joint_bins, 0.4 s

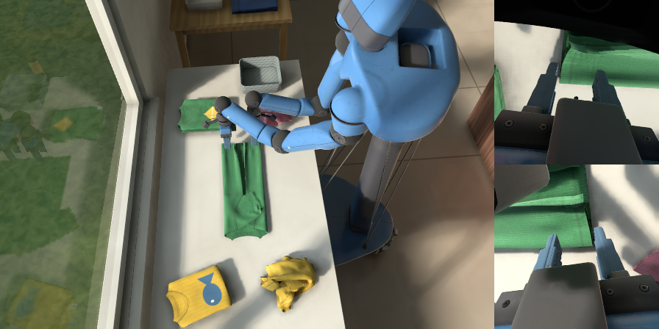R joints -16 8 108 13 -111 9, 451 -58 45, -1 22 -98, 21 -95 -22, 45. L joints -29 37 62 -6 -105 -141, 569 -29 45, -3 13 -99, -20 97 14, 48. Torso joints 633. Base. Camera 217 1176 1676, 12 -55 -83, -99 -15 -5

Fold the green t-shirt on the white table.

127 126 119 128 138 127 123 128 128 117 128 140 129 129 128 128 128 128
